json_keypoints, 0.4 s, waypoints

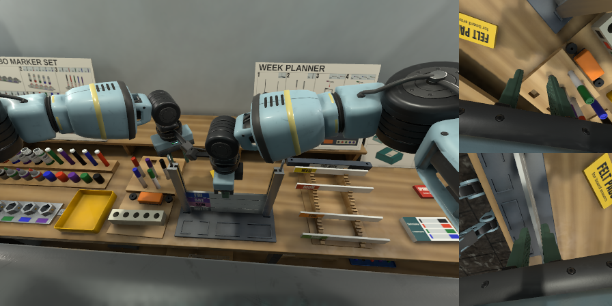R 395 35 149, 0 -1 -100, 100 1 0, 18. L 501 198 141, 0 0 -100, -54 84 0, 37. Base. Head 4 48. Camera 112 5 626, 67 5 -74, 7 -100 0
{"right": {"points": [395.1, 35.8, 269.1, 376.5, 34.7, 149.1, 414.2, 35.3, 149.1]}, "left": {"points": [501.0, 198.7, 261.5, 485.4, 222.0, 141.4, 516.0, 174.3, 141.6]}, "base": [0.0, 0.0, 0.000], "head": [0.068, 0.837]}

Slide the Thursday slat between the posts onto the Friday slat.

{"right": {"points": [364.1, -0.1, 314.4, 345.4, -1.2, 194.4, 383.1, -0.7, 194.4]}, "left": {"points": [500.9, 198.6, 261.4, 485.3, 222.0, 141.4, 515.9, 174.3, 141.5]}, "base": [-0.1, 0.0, 0.000]}
